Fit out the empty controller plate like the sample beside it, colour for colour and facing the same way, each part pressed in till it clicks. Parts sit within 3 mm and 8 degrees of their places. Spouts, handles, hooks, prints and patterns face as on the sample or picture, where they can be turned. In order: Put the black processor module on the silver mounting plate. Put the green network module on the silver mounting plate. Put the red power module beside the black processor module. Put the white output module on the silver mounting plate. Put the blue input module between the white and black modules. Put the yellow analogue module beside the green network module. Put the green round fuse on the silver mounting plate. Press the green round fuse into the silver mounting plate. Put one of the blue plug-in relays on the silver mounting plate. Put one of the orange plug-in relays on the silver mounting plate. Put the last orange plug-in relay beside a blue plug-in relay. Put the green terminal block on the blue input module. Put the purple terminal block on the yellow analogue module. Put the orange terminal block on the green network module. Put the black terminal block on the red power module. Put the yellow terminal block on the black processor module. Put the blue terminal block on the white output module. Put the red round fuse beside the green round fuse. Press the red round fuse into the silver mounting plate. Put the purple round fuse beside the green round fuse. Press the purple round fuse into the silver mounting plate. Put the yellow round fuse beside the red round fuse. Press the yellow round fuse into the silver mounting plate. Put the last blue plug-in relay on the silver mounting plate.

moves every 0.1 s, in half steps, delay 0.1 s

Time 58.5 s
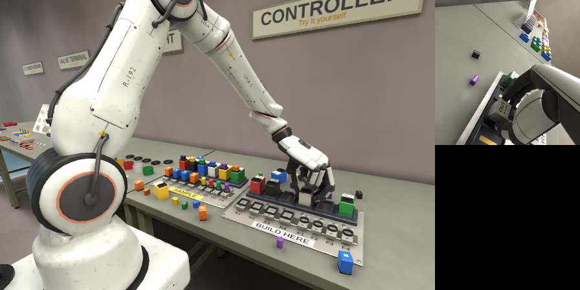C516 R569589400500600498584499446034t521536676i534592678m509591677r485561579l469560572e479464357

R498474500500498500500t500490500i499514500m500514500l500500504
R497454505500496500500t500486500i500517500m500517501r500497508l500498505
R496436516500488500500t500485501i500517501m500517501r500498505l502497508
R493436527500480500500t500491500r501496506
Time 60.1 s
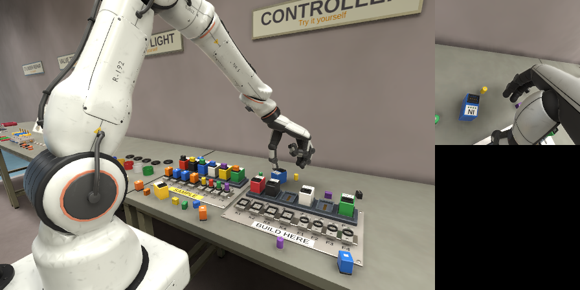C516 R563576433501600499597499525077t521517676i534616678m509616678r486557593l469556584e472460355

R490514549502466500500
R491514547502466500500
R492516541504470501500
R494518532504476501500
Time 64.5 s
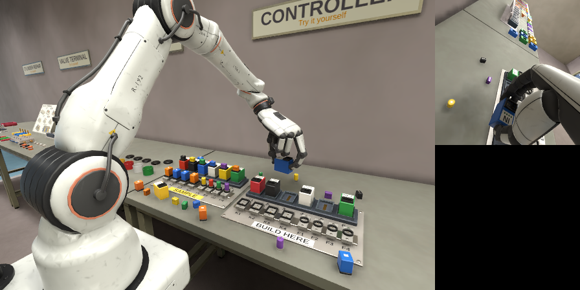C516 R558572426501600500564500423051t521529676i534601678m509601678r486561579l469560572e477470370

R499498479500538502500
R499500479498536501500
R499500479498538501500
R499498479500538502500
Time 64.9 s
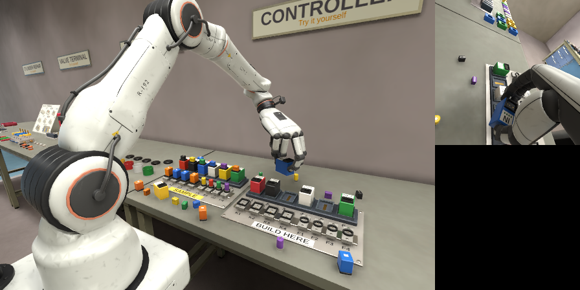C516 R558572423501600500543500410051t521529676i534601678m509601678r486561579l469560572e480473372

R499498479500536500500
R497500479500538500500
R497500479500538502500
R499500479500538502500
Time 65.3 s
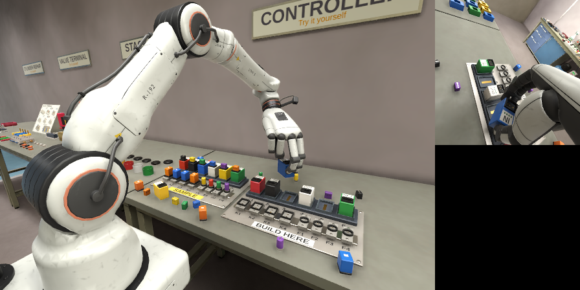C516 R558572418500600500512500401051t521529676i534601678m509601678r486561579l469560572e486478374

R498498481500536502500
R499500479500536500500
R499498479500538500500
R497498479500538502500
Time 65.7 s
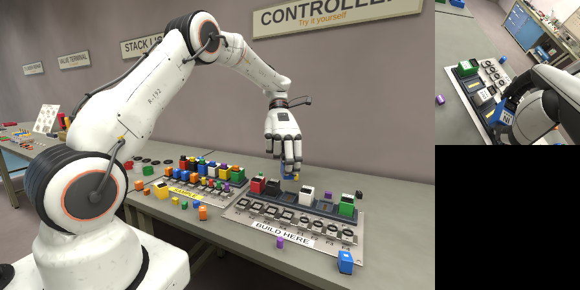C516 R558572414500600500483500401051t521529676i534601678m509601678r486561579l469560572e490481374

R499500479500538502500
R499512479500538500500
R499524479500536500500
R498540483500530500500
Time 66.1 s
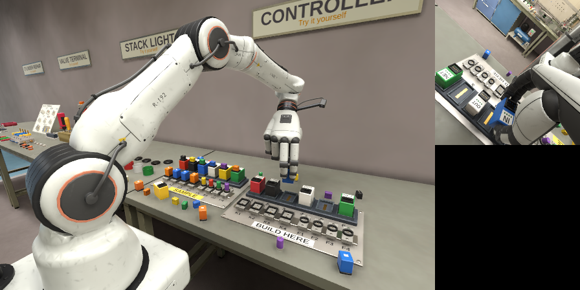C516 R557574410500600500459500409051t521529676i534601678m509601678r486561579l469560572e494484374

R497550487502522500500
R498542491502514500500
R498524493500508500500
R497510495500504500500
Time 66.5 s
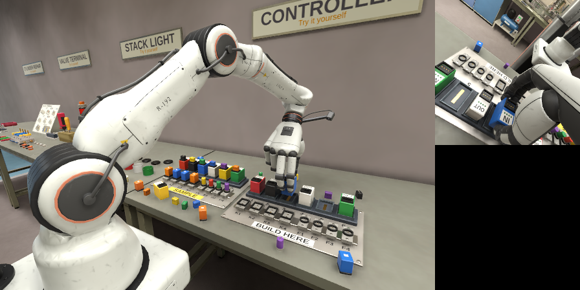C516 R557584408500600499445499417051t521529676i534601678m509601678r486561579l469560572e498488373

R499502498
hold
hold
R500508498
R500518498500500502500
